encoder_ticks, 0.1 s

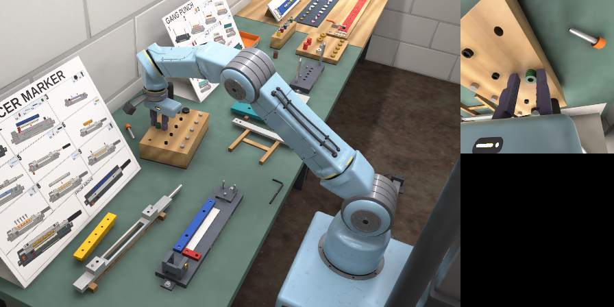R joints -4 50 -23 67 -3 78 53, 692 -87 932, 0 0 -100, 100 -9 0, 27. Torso joints 473. Base. Camera 85 862 1717, 28 -73 -62, -90 -42 9
2008,2615,1788,2813,2010,2938,2657,27,473,0,0,2048

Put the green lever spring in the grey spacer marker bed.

2008,2615,1789,2812,2010,2938,2657,0,473,0,0,2048
